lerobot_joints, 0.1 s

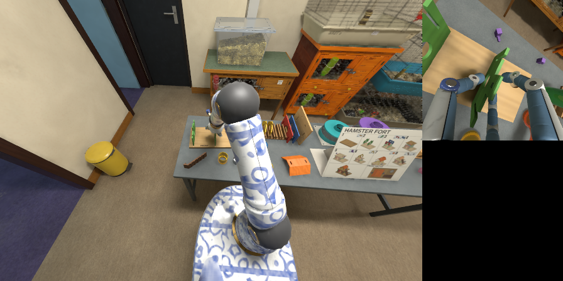R joints -31 38 -12 111 -40 4 149, 588 167 101, 50 3 -87, 7 -100 1, 36, tips 0 -25 146, 23 13 147, -23 13 146. Torso joints 529. Base. Camera 13 157 783, 58 4 -82, 7 -100 0
{"j1.pos": -31.5, "j2.pos": 37.8, "j3.pos": -12.1, "j4.pos": 111.2, "j5.pos": -40.2, "j6.pos": 4.4, "j7.pos": 149.0, "grip.pos": 25, "thumb_x.pos": 0.0, "thumb_y.pos": -24.9, "thumb_z.pos": 146.3, "index_x.pos": 23.0, "index_y.pos": 13.3, "index_z.pos": 146.6, "middle_x.pos": -22.9, "middle_y.pos": 13.1, "middle_z.pos": 146.3, "t1.pos": 528.9, "forward.pos": 0.0, "left.pos": 0.0, "turn_left.pos": 0.0}

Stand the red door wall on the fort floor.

{"j1.pos": -26.9, "j2.pos": 30.9, "j3.pos": -6.0, "j4.pos": 112.9, "j5.pos": -38.6, "j6.pos": 10.3, "j7.pos": 145.0, "grip.pos": 20, "thumb_x.pos": 0.0, "thumb_y.pos": -23.4, "thumb_z.pos": 145.9, "index_x.pos": 19.5, "index_y.pos": 11.3, "index_z.pos": 145.6, "middle_x.pos": -19.9, "middle_y.pos": 11.6, "middle_z.pos": 145.8, "t1.pos": 529.0, "forward.pos": 0.0, "left.pos": 0.0, "turn_left.pos": 0.0}
